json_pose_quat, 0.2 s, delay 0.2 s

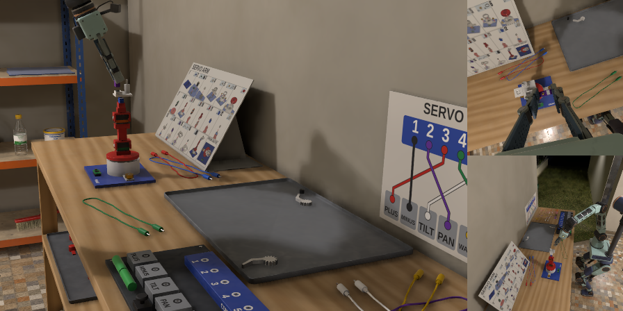R 479 293 327, 41 -4 -91, -6 -100 1, 30. Base. Camera 91 -1402 540, 39 88 -25, 91 -40 1
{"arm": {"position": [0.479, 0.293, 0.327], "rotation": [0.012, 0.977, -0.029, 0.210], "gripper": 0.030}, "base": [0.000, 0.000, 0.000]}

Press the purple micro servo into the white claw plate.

{"arm": {"position": [0.465, 0.342, 0.322], "rotation": [0.011, 0.977, -0.019, 0.212], "gripper": 0.000}}
